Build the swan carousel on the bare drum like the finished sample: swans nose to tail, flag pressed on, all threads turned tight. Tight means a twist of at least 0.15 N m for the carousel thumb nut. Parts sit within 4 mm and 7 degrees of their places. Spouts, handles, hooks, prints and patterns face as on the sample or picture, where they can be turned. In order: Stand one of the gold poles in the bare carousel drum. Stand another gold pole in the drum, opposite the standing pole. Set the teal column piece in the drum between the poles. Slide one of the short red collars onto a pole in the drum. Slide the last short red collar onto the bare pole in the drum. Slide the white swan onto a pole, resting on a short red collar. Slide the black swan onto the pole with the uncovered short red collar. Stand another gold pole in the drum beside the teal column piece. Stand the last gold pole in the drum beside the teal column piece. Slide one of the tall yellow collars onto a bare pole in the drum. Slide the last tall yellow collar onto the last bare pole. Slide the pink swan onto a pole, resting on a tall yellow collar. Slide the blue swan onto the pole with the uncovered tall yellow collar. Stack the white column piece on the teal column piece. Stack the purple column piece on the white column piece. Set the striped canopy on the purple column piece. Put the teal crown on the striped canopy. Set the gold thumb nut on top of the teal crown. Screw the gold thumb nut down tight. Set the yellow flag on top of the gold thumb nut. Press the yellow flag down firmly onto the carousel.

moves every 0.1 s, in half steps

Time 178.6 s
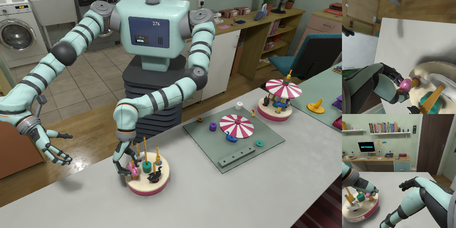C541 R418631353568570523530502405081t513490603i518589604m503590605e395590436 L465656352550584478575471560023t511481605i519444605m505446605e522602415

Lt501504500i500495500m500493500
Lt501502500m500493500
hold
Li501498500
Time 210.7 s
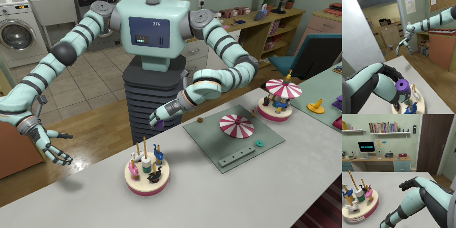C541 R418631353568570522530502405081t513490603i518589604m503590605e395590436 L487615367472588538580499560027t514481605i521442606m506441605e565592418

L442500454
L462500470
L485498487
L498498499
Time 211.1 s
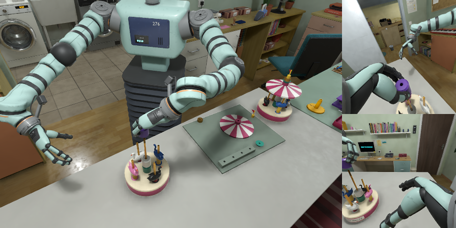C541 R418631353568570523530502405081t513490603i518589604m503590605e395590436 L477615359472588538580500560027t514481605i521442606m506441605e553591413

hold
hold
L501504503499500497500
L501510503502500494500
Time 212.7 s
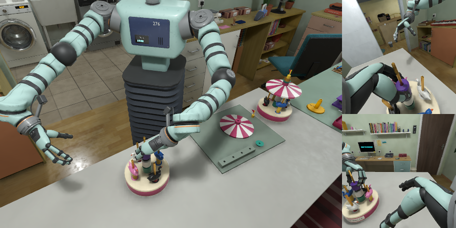C541 R418631353568570523530502405081t513490603i518589604m503590605e395590436 L478644359475589538580497560027t514481605i521442606m506442605e549604417

L501510503t500498500i500501500m500501500
L501502503t500501500i500499500m500499500
Lt501501500i500498500
Lt500502500i500498500m500498500
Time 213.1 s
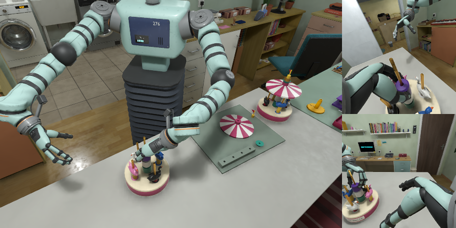C541 R418631353568570523530502405081t513490603i518589604m503590605e395590436 L478645360475589538580497560029t514483605i521441606m506441605e548605417

Lt500502500i500497500m500497500
Lt500505500i500493500m500494500
Lt499504500m500494500
L501496503i499496500
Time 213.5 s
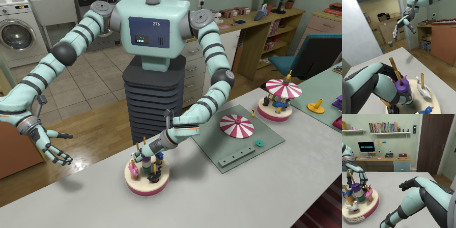C541 R418631353568570523530502405081t513490603i518589604m503590605e395590436 L478646359475589538580497560039t514487605i521435606m506436605e548605417

hold
L501494503
L501484503
L501466503
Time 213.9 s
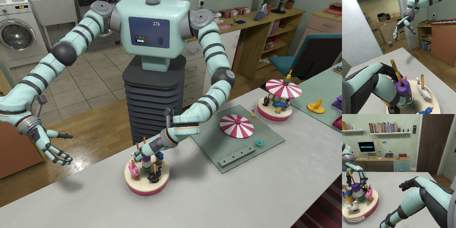C541 R418631353568570523530502405081t513490603i518589604m503590605e395590436 L478644359475589538580497560041t513488605i520434606m506434605e549604417

L501434503
L501406503t499496500i500504500m500503500
L504394508500502500500t499495499i500502499m500502499
L515398513498502499500t500491499i500504499m500504499
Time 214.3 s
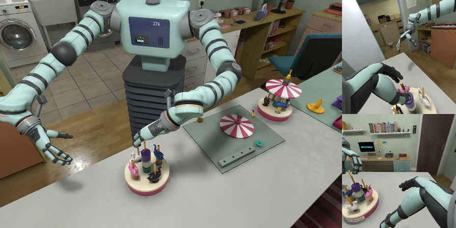C541 R418631353568570523530502405081t513490603i518589604m503590605e395590436 L479624360475589538580497560035t513484605i520436605m506436605e552596415

L539422528497506498500t500499500i500501500m500501500
L564450545493510496500t500497500i500503500m500502500
L582476558492512494500t500502500i500501500
L590492563491514496500m500501500
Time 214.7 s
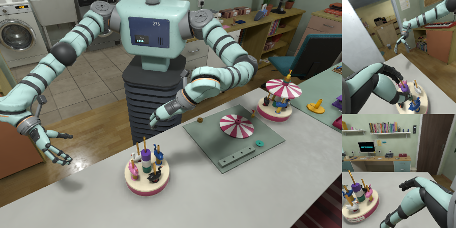C541 R418631353568570523530502405081t513490603i518589604m503590605e395590436 L493615370481592533584498555031t513482604i520439605m506438605e567591419

L593496565491514496500
L593498565492514494500
L591500566492514494500
L589500565492514494500
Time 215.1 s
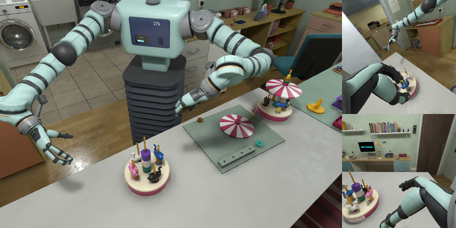C541 R418631353568570523530502405081t513490603i518589604m503590605e395590436 L513615384487595527589499546032t513483604i520438605m506438605e586590432

L590498563492516494500
L592498564491516496500
L593498565491514496500
L593498565491512496500
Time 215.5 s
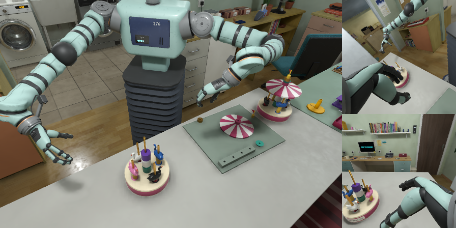C541 R418631353568570523530502405081t513490603i518589604m503590605e395590436 L534615397492598520593499537032t513483604i520438605m506438605e601583450

L591500566491514496500e544452595
L589506565491514496500e534460593
Re500500500 L584526561491514496500e526496587
L579546558491512496500
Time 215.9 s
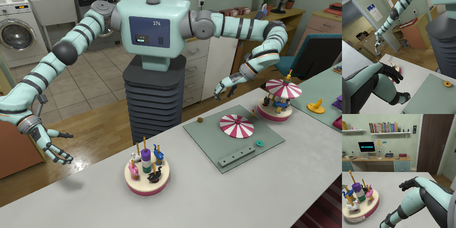C541 R418631354568570523530502405081t513490603i518589604m503590605e396589436 L553619410496599513596500527032t513483604i520438605m506438605e609576471

L574560552491510496500
L571570548492510497500
L567576547492510497500
L567578547492510497500
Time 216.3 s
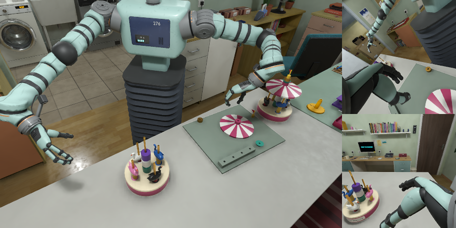C541 R418631354568570523530502405081t513490603i518589604m503590605e395590436 L568635420498600506598501520032t513483604i520438605m506438605e610590488

L567578547492508497500
L562578547492508497500
L554586541495508497500
L544588532495506497500
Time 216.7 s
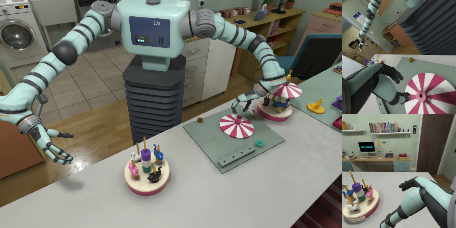C541 R418631354568570522530502405081t513490603i518589604m503590605e395590436 L581654429499600501599501514032t513483604i520438605m506438605e607601500

L524572518
L508550510
L499524504
hold
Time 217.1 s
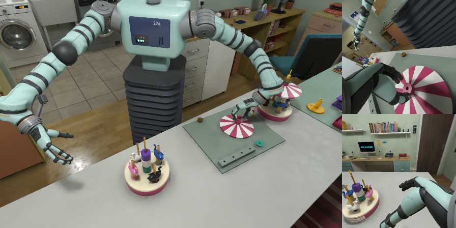C541 R418631354568570523530502405081t513490603i518589604m503590605e395590436 L583663430500600500599500514032t513483604i520438605m506438605e604608502

L499498502
hold
hold
L498502503
L498508503
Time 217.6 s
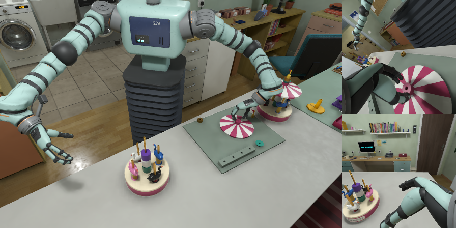C541 R418631354568570523530502405081t513490603i518589604m503590605e395590436 L583664431500600500599500514032t513483604i520438605m506438605e603608502

L499514502
L499520502t500498500i500502500m500502500
L499520502t500496500i500504500m500504500
L498514503t500496500m500504500
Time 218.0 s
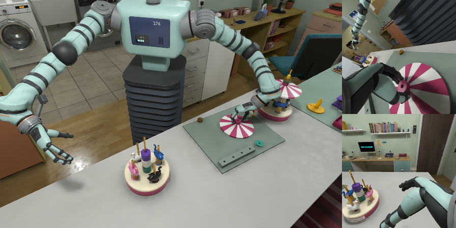C541 R418631354568570523530502405081t513490603i518589604m503590605e395590436 L583669430500600500599500514028t513481604i520441605m506440605e602611502

L498506503t500496500i500504500m500504500
L499500502t500496500i500504500m500504500
Li500504500m500504500
Lt500501500i500499500m499500500
Lt500496499i499501499m500501499
Lt500491498i499502499m500503499
L499496502t501489497i499504499
